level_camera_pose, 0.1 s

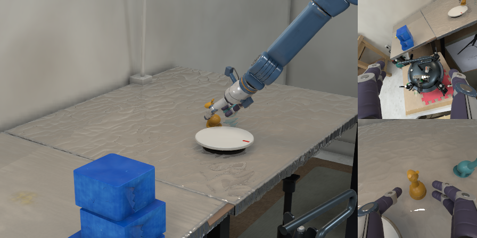R 118 574 1669, -50 71 50, 72 2 70, 62, tips 0 -41 145, 12 38 147, -12 38 147. L 375 322 828, -71 60 37, 67 43 61, 126, tips 0 75 145, 12 -74 147, -12 -74 147. Camera 621, 0 34 94, 100 0 0
R529644667450571550572502570062t500500500i500500500m500500500 L594581457429560537567543561126t500500500i500500500m500500500

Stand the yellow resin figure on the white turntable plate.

R528646669450571550572502570062t500501500i500501499m500501499 L594581457429560537567542561126
